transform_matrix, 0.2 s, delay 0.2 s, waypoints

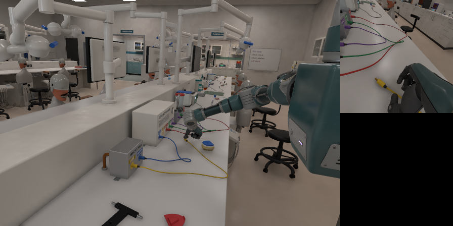R 469 -643 902, 34 -24 -91, -58 -81 -1, 14, tips 17 27 106, 17 68 108, 6 43 74, -10 40 66, -21 39 59. Base. Camera 271 524 1385, 26 -93 -27, -96 -29 6
matrix: 0.737 -0.582 0.344 0.469 -0.531 -0.813 -0.238 -0.643 0.418 -0.007 -0.908 0.902; gripper: 0.014; thumb: 0.017 0.027 0.106; index: 0.017 0.068 0.108; middle: 0.006 0.043 0.074; ring: -0.010 0.040 0.066; little: -0.021 0.039 0.059
base: 0.000 0.000 0.000

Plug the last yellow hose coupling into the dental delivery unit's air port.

matrix: 0.735 -0.584 0.345 0.470 -0.532 -0.812 -0.243 -0.647 0.421 -0.005 -0.907 0.898; thumb: 0.017 0.026 0.106; middle: 0.006 0.044 0.074; ring: -0.010 0.040 0.065; little: -0.021 0.039 0.060
base: 0.000 0.000 0.001
